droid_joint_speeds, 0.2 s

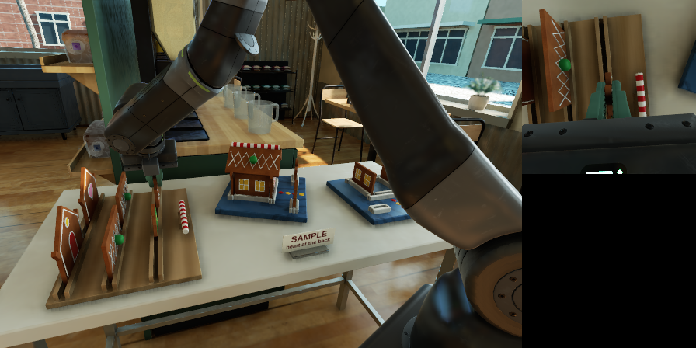R joints -28 51 74 -32 41 70, 703 192 114, 43 -16 -89, -35 -94 0, 8. Torso joints 441. Base. Camera 44 390 429, 71 -57 -41, -61 -79 4

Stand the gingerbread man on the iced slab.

[0.11, -0.37, 0.26, 0.02, 0.19, 0.15, 0.93, 0.000, 0.000, 0.000, 0.00]
